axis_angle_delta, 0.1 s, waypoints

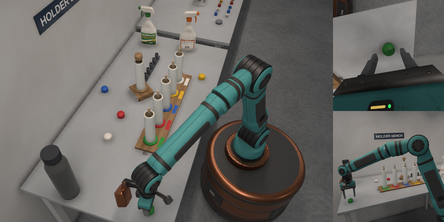R 478 619 56, 0 0 -100, 1 100 0, 63. Base. Camera 304 1065 1145, 16 -65 -74, -97 -25 1

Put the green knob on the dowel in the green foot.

position: 0.0 0.0 -3.6; rotation: -0.61 -0.36 -0.71 0.3
base: 0.0 0.0 0.0
